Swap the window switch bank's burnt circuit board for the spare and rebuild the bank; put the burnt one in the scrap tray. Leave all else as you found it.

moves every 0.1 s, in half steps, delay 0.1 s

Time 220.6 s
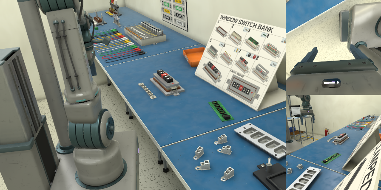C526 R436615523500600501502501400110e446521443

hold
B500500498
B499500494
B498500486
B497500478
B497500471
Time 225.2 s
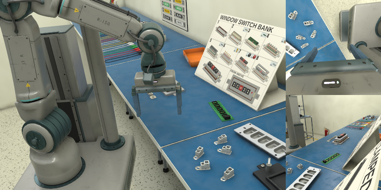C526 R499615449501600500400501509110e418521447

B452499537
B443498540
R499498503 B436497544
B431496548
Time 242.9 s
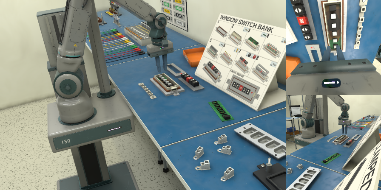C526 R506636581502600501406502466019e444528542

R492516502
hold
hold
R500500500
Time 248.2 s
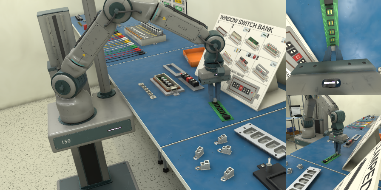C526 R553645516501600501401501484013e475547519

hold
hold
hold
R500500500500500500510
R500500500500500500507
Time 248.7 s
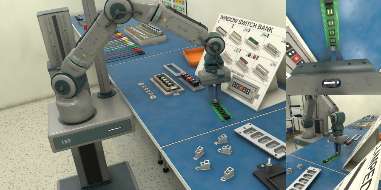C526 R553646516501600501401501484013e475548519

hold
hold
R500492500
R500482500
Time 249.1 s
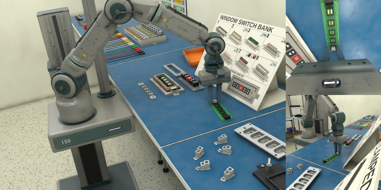C526 R553646516501600501401501484020e475548519

R492464509
R482450522500498500500
R464452545500496500500
R447472567500494500500
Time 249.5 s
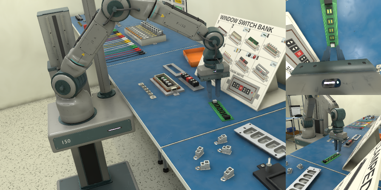C526 R552640517501600501401501484020e472545520

R436490583500492500500
R432496590500492500500
R429496589501492502500
R429496589501492502500
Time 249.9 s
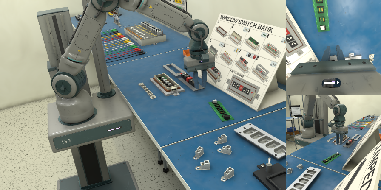C526 R540636532501600501402501479020e462537526

R431498588500492500500
R431498588500492500500
R431496588500492500500
R431496588501492502500
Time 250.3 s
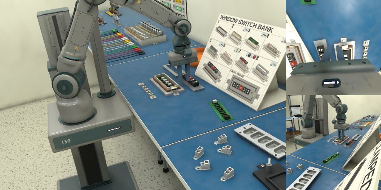C526 R526636550501600501403501474020e453531533

R431496588500492500500
R431498588500492500500
R440506577500494500500
R455522558501496502500
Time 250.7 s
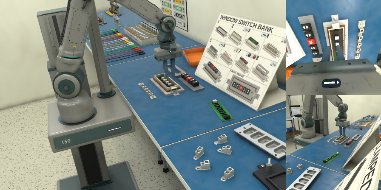C526 R512636568501600500405501469020e445528538

R475534533501496502500
R488534514
R497524503
R500518500
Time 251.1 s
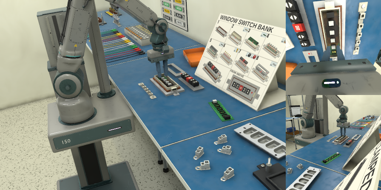C526 R505641576500600500406501466020e446528541

R500512500
hold
hold
hold
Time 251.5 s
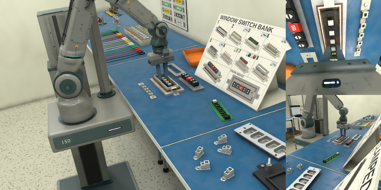C526 R505644576500600501406501466020e447529541

hold
hold
R500498500500500500487
hold
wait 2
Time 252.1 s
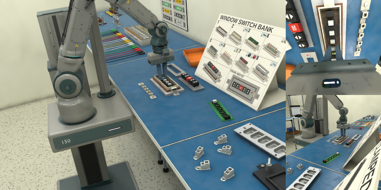C526 R506643576500600501406501466013e447529541

R500494500
R500480500
R507466487500502500500
R523458466500504500500
R542464441500506500500
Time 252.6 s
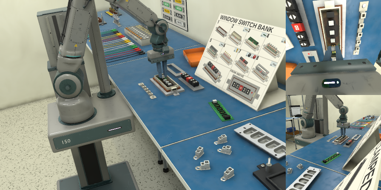C526 R506641576500600501406501466013e445528540

R559480419500506500500
R565496406500508500500
R570502401500508500500
R568502403500508500500
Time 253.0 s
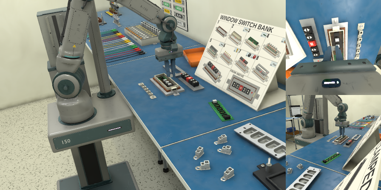C526 R516635561500600501405501470013e447529536

R568502403500508500500
R568502403500508500500
R570502401499508498500
R568502403499508498500
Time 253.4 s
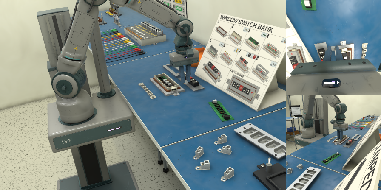C526 R530635542500600501403500476013e456533530

R568502403500508500500
R568502403500508500500
R568504403500508500500
R558512417499506498500
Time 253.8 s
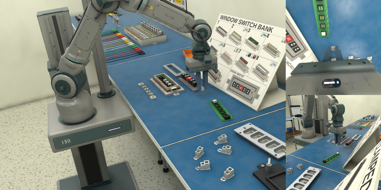C526 R545636522500600501402500481013e466539522

R542528441499504498500
R523536468
R510528486498502501500
R503514497
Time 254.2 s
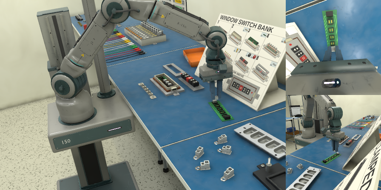C526 R554640510501600501401501484013e474547517

hold
hold
hold
hold
hold
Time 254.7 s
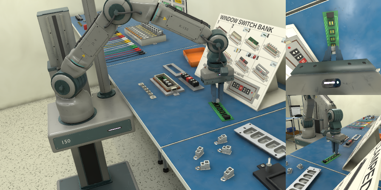C526 R554642509500600501401500485013e475548517

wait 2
R498512501
R497522499
R499524498
R500516500
R500508500
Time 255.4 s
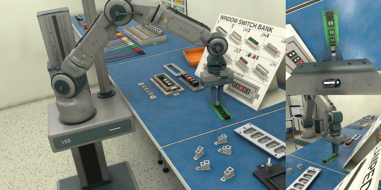C526 R554645509500600501401500485013e476549516

R500504500
hold
hold
hold
R500500500499500498510
